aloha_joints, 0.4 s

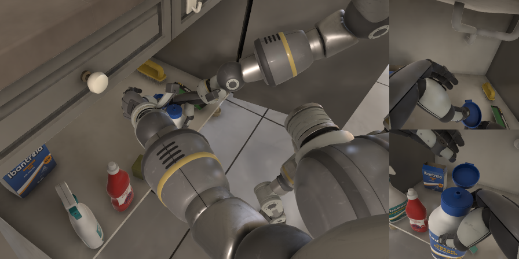R joints 10 15 12 102 31 -13 36, 479 -327 272, 37 41 -84, 74 -67 0, 39, tips 14 14 104, 18 65 105, 3 66 105, -11 65 103, -23 60 91. L joints 83 -9 -83 62 50 -14 41, 540 -344 374, -42 -69 -59, -83 56 -6, 43, tips 13 -11 104, 18 -67 105, 3 -67 106, -11 -67 102, -23 -69 91. Torso joints 8. Camera 560 159 869, -17 -60 -78, -97 22 5
[1.442, -0.151, -1.441, 1.089, 0.876, -0.240, 0.709, 0.53, 0.013, -0.011, 0.104, 0.018, -0.067, 0.105, 0.003, -0.067, 0.106, -0.011, -0.067, 0.102, -0.023, -0.069, 0.091, 0.166, 0.265, 0.205, 1.772, 0.545, -0.233, 0.635, 0.48, 0.014, 0.014, 0.104, 0.018, 0.065, 0.105, 0.003, 0.066, 0.105, -0.011, 0.065, 0.103, -0.023, 0.060, 0.091, 0.008]

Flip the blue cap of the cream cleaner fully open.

[1.441, -0.128, -1.434, 1.130, 0.842, -0.259, 0.745, 0.53, 0.013, -0.012, 0.104, 0.018, -0.067, 0.105, 0.003, -0.067, 0.106, -0.011, -0.067, 0.102, -0.023, -0.069, 0.091, 0.162, 0.264, 0.208, 1.778, 0.544, -0.236, 0.636, 0.30, 0.017, 0.055, 0.087, 0.017, 0.043, 0.099, 0.003, 0.053, 0.102, -0.011, 0.060, 0.102, -0.023, 0.060, 0.091, 0.008]
